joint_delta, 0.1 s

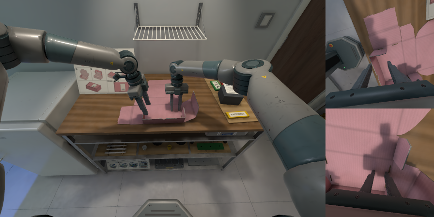R joints 88 12 -108 61 -73 82 -137, 675 -81 17, -24 -1 -97, 5 -100 0, 36. L joints 107 29 -117 105 -76 58 -28, 587 85 123, 0 -20 -98, 99 -11 3, 58. Torso joints 681. Base. Head 0 47. Camera 133 0 605, 68 0 -73, 0 -100 0

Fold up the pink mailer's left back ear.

R493498498494498497496499 L479513524402534570151500 T499 B500500500
